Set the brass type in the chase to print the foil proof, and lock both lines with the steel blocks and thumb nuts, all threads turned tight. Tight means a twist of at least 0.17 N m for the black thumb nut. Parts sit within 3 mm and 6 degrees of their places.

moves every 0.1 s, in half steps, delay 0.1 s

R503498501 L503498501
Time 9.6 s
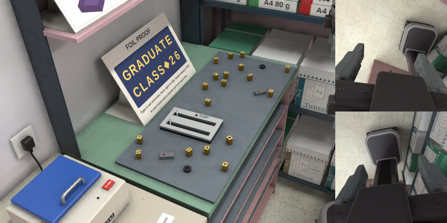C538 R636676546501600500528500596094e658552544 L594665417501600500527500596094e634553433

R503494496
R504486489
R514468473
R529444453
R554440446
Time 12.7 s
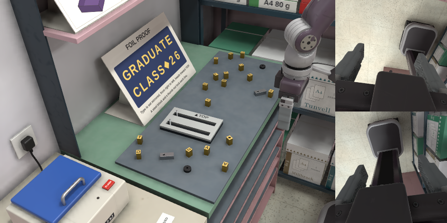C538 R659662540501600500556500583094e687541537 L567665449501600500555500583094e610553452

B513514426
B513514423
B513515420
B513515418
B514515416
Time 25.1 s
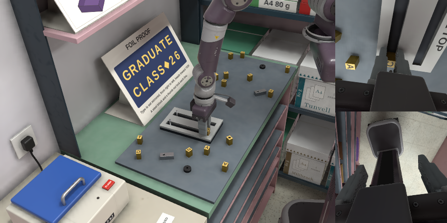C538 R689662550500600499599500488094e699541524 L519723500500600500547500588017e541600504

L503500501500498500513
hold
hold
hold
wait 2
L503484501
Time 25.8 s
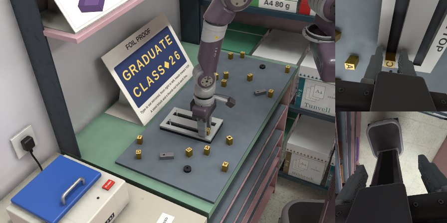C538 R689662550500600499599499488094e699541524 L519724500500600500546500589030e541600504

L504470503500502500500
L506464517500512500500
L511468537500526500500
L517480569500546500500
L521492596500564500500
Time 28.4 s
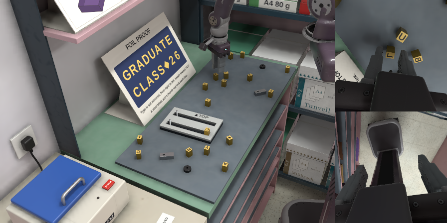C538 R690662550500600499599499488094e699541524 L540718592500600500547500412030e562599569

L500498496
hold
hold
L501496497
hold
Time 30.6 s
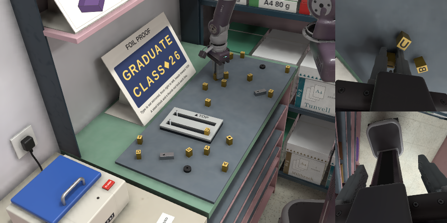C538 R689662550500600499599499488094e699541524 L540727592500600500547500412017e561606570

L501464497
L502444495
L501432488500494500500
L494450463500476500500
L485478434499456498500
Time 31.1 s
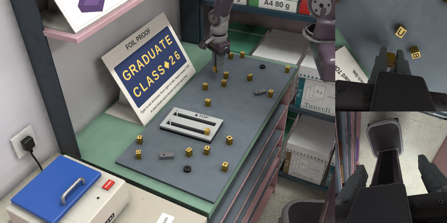C538 R690662550500600499599499488094e699541524 L540715590499600501551501414017e562596568

L474492408499438498500
L470496390499426498500
Re502500499 L470498386498422501500e456486435
L472498385498422501500
L472498385498422501500
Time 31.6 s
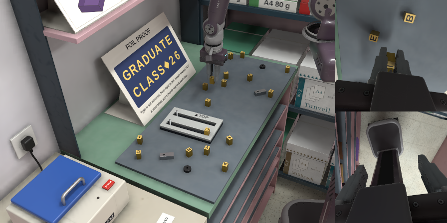C538 R689662550500600499599500488094e699541524 L531713561500600501595500467017e551590549

L470498386498422501500
L470498384498422501500
L470498384498420501500
L470498386498422501500
L470498386498422501500
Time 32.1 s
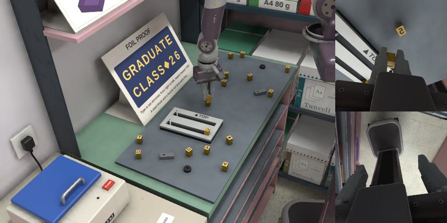C538 R689662550500600499599500488094e699541524 L524713533500600501595500533017e545589531

L470498386499420498500
L472500389499424498500
L475506405498436501500
L481508427496450502500
L491508458498470501500
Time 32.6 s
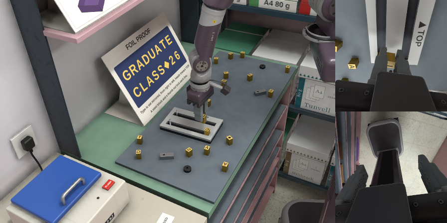C538 R689662550500600499599500488094e699541524 L515715504500600501551499586017e542592507

L498504486
hold
L501498502
hold
hold
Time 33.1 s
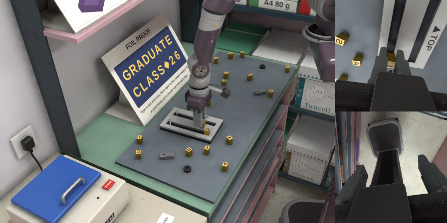C538 R689662550500600499599499488094e699541524 L515715502500600500547500588017e541593506

hold
hold
hold
L504498503
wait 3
L500510500
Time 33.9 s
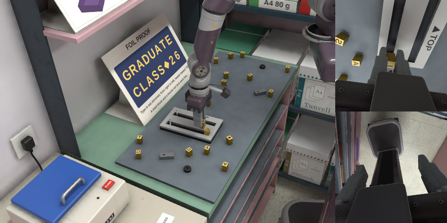C538 R689662550500600499599499488094e699541524 L515715502500600500547500588017e541593506

L500524500
L503526501
L503522501
L504516500
L504512500
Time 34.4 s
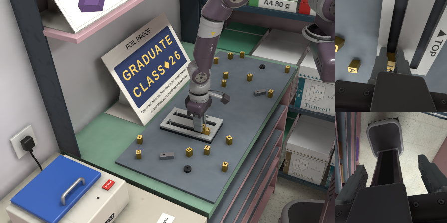C538 R689662550500600499599499488094e699541524 L515722502500600500547500588017e540599506

L504508500
L502506499
L502502499
hold
hold
L503498501500500500513
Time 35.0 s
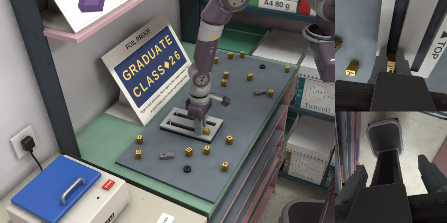C538 R689662550500600499599500488094e699541524 L515724502500600500547500589017e540601505

hold
hold
hold
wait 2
L502484499
L501470497
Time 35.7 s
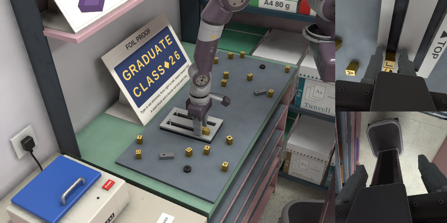C538 R689662550500600499599499488094e699541524 L515723502500600500547500589030e540600505

L504464480
L505468455
L508486423
L509502403
L509506421
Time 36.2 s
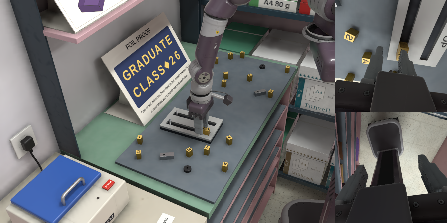C538 R690662550500600499599500488094e699541524 L516717490500600501547499588030e543596494

L506506453
L504502480
hold
hold
hold
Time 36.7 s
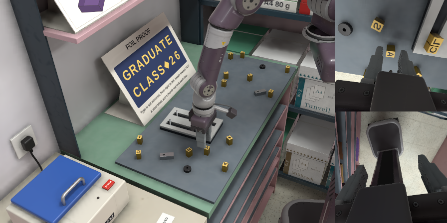C538 R689662550500600499599499488094e699541524 L517718480500600501547499589030e544597490

L501512502498498501500
L503524501498494501500
L503530501500494500500
L503530501
L501522502
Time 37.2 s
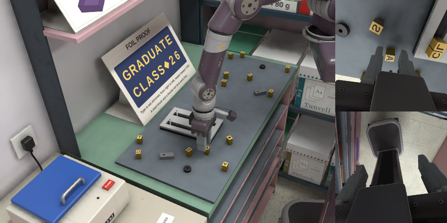C538 R689662550500600499599500488094e699541524 L517724481500600500544500590030e543603490

L503512501
L503504501
hold
hold
L501498502500500500470
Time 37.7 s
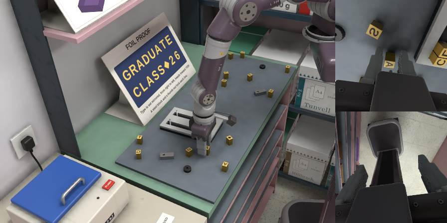C538 R689662550500600499599500488094e699541524 L517727481500600500544500590030e542605490

hold
L503498501
hold
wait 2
L503482501
L503466501
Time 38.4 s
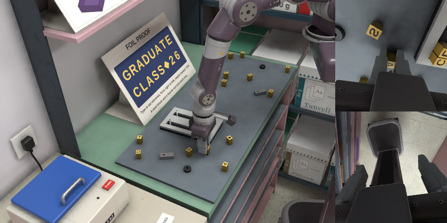C538 R689662550500600499599499488094e699541524 L517727481500600500544500590017e542605490

L502444504
L500432509
L495450531500502500500
L490478553
L483494577500502500500
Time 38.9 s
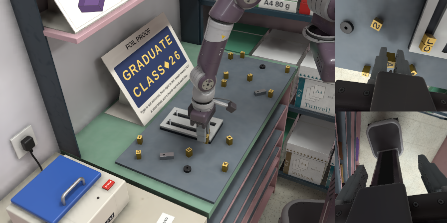C538 R690662550500600499599500488094e699541524 L516714485500600500544500590017e544593495

L479498587500504500500
L484504578
L489508561
L496506533
L499502512
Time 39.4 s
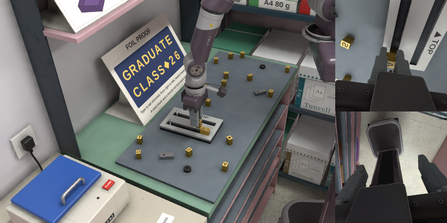C538 R689662550500600499599499488094e699541524 L511715504500600499546501589017e541594508

hold
L502500499
hold
L503498501500502500500
hold
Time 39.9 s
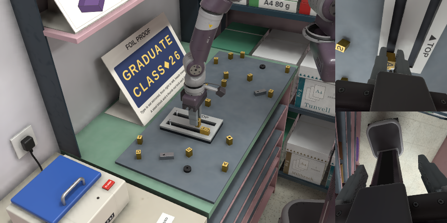C538 R689662550500600499599499488094e699541524 L511716504500600500546500589017e541595508

hold
L503510501
L503524501
L503526501
L502522499
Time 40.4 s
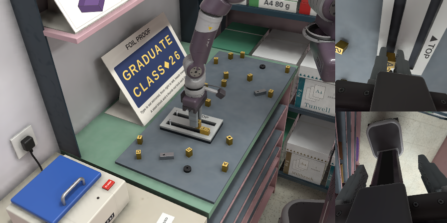C538 R690662550500600499599500488094e699541524 L511718504500600500547500588017e540597508

L502516499
L504512500
L504508500
L504506500
hold
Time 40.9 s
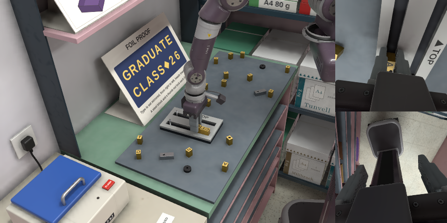C538 R689662550500600499599500488094e699541524 L512723504500600500547500588017e539602507

hold
hold
L500498500500500500513
hold
hold
hold
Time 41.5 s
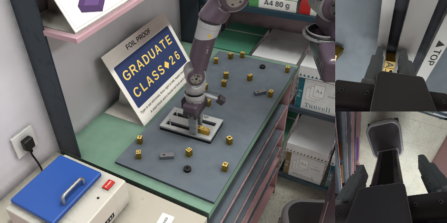C538 R689662550500600499599500488094e699541524 L512724504500600500547500588030e539602507

L503498501
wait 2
L503484501
L501470497
L498464486500506500500
L493466470500512500500
L482480447500522500500
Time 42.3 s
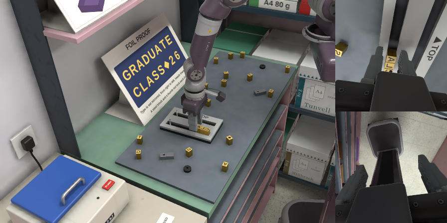C538 R689662550500600499599499488094e699541524 L511719503500600500548500588030e540598507

L474494426500532500500
L469504415500536500500
L471508421500532500500
L481508445498522501500
L490504469498514501500
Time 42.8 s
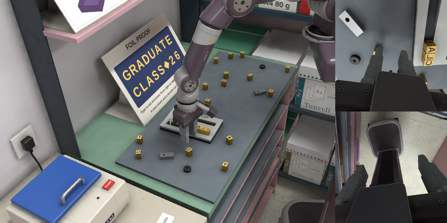C538 R689662550500600499599500488094e699541524 L504718484500600501570499571030e540601494

hold
L502498499
L503498501498500501500
hold
hold
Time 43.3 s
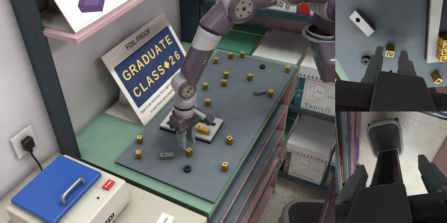C538 R689662550500600499599500488094e699541524 L503718480500600500574500567030e540603492

L501512502500496500500
L501524502500494500500
L503530501
L503528501
L500520500
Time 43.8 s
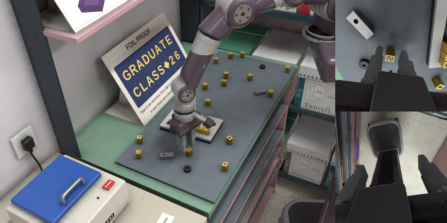C538 R689662550500600499599500488094e699541524 L502723480500600500573499569030e540608492

L503512501
L503506501
hold
hold
L503496501500500500470
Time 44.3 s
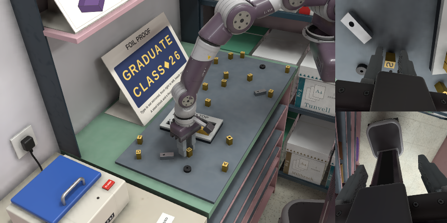C538 R689662550500600499599500488094e699541524 L502727480500600500573500569030e539611492

hold
hold
hold
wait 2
L501482502
L501466502
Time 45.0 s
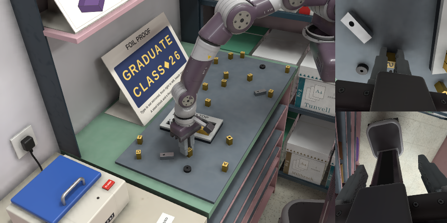C538 R689662550500600499599499488094e699541524 L502725480500600500573500569017e540610492

L504444503500498500500
L505432511500496500500
L509448533500488500500
L515476559500480500500
L517494583500472500500
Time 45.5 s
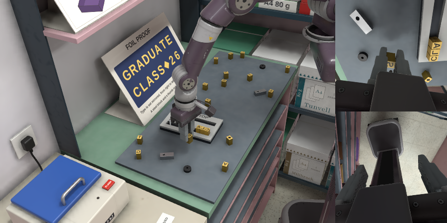C538 R690662550500600499599499488094e699541524 L504713487499600500566501575017e541597497

L518500595502468499500
L518504585502470499500
L515506566502476499500
L511508537502486499500
L504504514
